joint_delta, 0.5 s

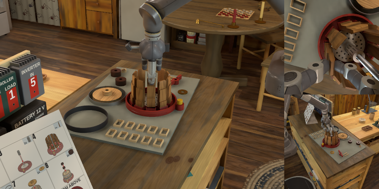R joints -56 45 -52 102 21 61 40, 595 145 174, 4 -8 -100, 39 -92 9, 4, tips 0 -15 175, 30 98 175, 0 12 177, -30 95 176. Torso joints 841. Base. Camera 78 1393 806, 36 -81 -46, -91 -41 1

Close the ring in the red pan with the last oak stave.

R509514515507524471498496t500517492i500500500m500473486r500500500 B500500500
